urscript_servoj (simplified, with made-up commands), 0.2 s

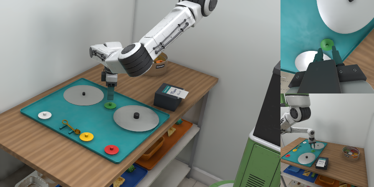R joints -87 66 117 109 -57 -75 -72, 627 132 68, 0 0 -100, 63 -78 0, 32. Torso joints 563. Base. Camera -203 1237 893, 45 -74 -50, -82 -56 10
servoj([-1.5129, 1.1505, 2.0442, 1.9050, -1.0002, -1.3080, -1.2506])
rq_move(167)
set_torso([0.563])
set_base([0.000, 0.000, 0.0000])

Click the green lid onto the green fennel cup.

servoj([-1.5136, 1.1371, 2.0557, 1.8886, -0.9866, -1.2965, -1.2454])
set_base([0.000, 0.000, -0.0001])
